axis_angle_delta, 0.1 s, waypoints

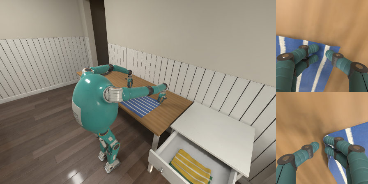R 651 -254 836, 10 8 -99, -95 31 -7, 10, tips 0 -14 145, 12 12 147, -12 12 147. L 622 277 830, 7 -1 -100, 98 18 7, 13, tips 0 16 145, 12 -14 146, -12 -14 146. Base. Camera -380 -843 1666, 62 59 -52, 71 -70 5

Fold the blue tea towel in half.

right position: -0.4 0.2 0.2; rotation: -0.38 0.72 -0.58 1.0; gripper: 2.6; thumb: 0.0 -1.1 0.0; index: 0.0 1.1 0.0; middle: 0.0 1.1 0.0
left position: 0.2 0.0 0.1; rotation: 0.52 -0.86 0.05 0.1; gripper: 3.2; thumb: 0.0 1.2 0.1; index: 0.0 -1.2 0.1; middle: 0.0 -1.2 0.1
base: 0.0 0.0 0.0
